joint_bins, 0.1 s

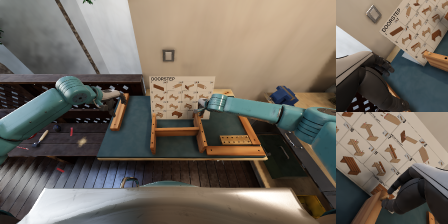R joints 65 41 -91 95 31 -58 72, 518 -194 166, 1 0 -100, 100 1 1, 7, tips 15 31 125, 16 63 125, 7 43 73. L joints 40 56 -43 117 49 -70 30, 459 245 276, 0 0 -100, -95 32 0, 72, tips 15 -3 124, 21 -90 126, 4 -90 125. Torso joints 528. Base. Head 0 52. Camera 94 0 704, 62 0 -78, 0 -100 0

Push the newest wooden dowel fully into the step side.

127 131 128 134 126 125 130 17 128 128 128 128 128 128 128 128 128 128 128 128 128 128 128 128 192 128 128 128 128 128 128 128 128 128 128 128 128 128 128 128
